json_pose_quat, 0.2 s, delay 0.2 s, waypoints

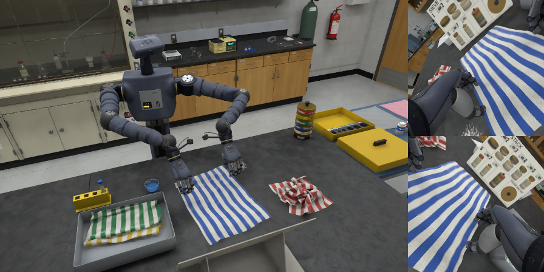R 643 127 63, 0 0 -100, 92 38 0, 51, tips 15 14 124, 21 80 125, 4 80 126, -12 81 121, -28 83 109. L 576 349 61, 0 0 -100, -99 -17 0, 52, tips 15 -13 124, 21 -80 125, 4 -80 125, -13 -81 122, -28 -83 109. Base. Camera 1571 98 899, -84 12 -52, 17 98 -5
{"right": {"position": [0.643, 0.127, 0.063], "rotation": [0.001, -0.555, -0.832, -0.001], "gripper": 0.051, "thumb": [0.015, 0.014, 0.124], "index": [0.021, 0.080, 0.125], "middle": [0.004, 0.080, 0.126], "ring": [-0.012, 0.081, 0.121], "little": [-0.028, 0.083, 0.109]}, "left": {"position": [0.576, 0.349, 0.061], "rotation": [0.001, 0.765, -0.644, -0.002], "gripper": 0.052, "thumb": [0.015, -0.013, 0.124], "index": [0.021, -0.080, 0.125], "middle": [0.004, -0.080, 0.125], "ring": [-0.013, -0.081, 0.122], "little": [-0.028, -0.083, 0.109]}, "base": [0.000, 0.000, 0.000]}

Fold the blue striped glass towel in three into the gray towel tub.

{"right": {"position": [0.654, 0.134, 0.028], "rotation": [0.001, -0.558, -0.830, -0.003], "index": [0.021, 0.079, 0.125], "middle": [0.004, 0.079, 0.125], "ring": [-0.012, 0.080, 0.121], "little": [-0.028, 0.082, 0.109]}, "left": {"position": [0.584, 0.353, 0.027], "rotation": [0.001, 0.763, -0.646, -0.002], "gripper": 0.051, "thumb": [0.015, -0.014, 0.124], "index": [0.021, -0.079, 0.125], "middle": [0.004, -0.079, 0.125], "ring": [-0.013, -0.080, 0.122]}, "base": [0.000, 0.000, -0.001]}
